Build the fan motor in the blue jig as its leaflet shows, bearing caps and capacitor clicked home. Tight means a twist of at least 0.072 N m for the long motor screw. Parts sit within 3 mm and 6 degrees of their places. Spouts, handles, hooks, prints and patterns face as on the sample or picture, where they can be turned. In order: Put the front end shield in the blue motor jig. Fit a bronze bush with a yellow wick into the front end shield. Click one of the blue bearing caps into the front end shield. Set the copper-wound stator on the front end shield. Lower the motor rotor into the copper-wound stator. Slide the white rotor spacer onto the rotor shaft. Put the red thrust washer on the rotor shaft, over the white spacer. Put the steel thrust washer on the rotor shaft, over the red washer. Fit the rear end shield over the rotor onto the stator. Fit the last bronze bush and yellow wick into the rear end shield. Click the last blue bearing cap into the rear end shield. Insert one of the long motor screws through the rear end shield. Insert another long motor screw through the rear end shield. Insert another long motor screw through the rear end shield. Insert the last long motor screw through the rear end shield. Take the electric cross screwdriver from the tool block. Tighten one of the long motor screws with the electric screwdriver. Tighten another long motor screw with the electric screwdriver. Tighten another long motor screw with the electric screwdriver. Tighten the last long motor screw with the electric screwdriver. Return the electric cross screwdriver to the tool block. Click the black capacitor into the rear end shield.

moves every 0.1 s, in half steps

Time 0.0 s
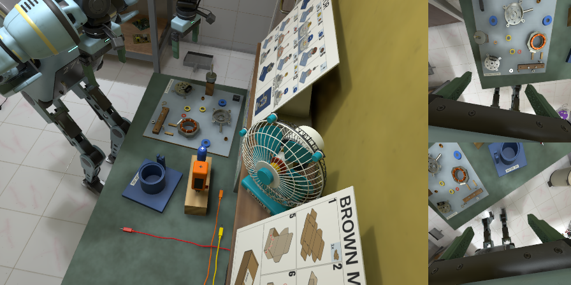C554 R439651416500600500450500414110e380620372 L491672478499600500450499413110e489632553

hold
B501499501
B502495502
B504490505
B506486508
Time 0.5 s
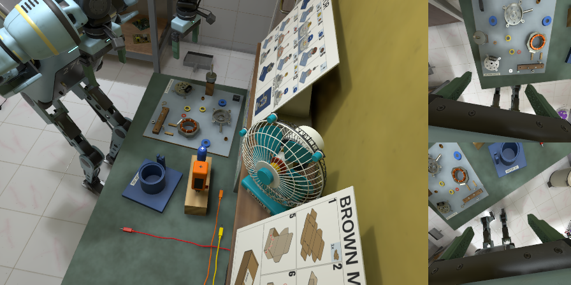C554 R439651415500600500450500413110e381620370 L491672477499600499451499413110e489632552

B508481510
B510477511
B512473513
B514471515
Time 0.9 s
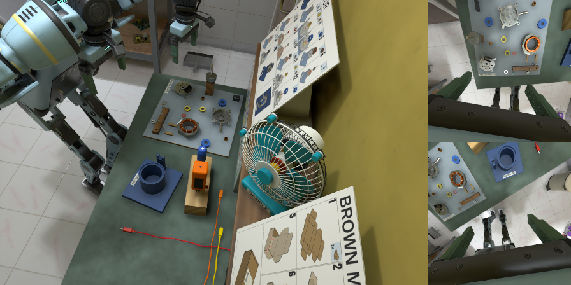C554 R441651407500600500453500412110e384620360 L491672471499600500454499411110e486632546

B515468517
B516466518
B516465519
B516464519
